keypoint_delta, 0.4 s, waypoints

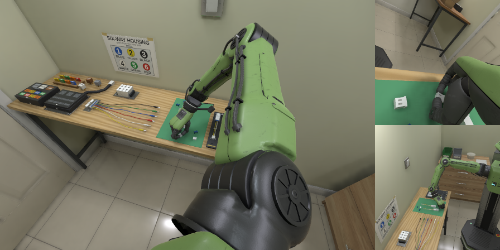R -34 578 447, -6 100 -5, -77 -8 -63, 2, tips 17 34 106, 18 58 108, 7 44 66, -10 41 58. Head -55 48. Camera 1380, 0 74 67, 100 0 0

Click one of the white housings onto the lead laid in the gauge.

R500457499496499498503500504t501506497i501494496m500501497r500501498
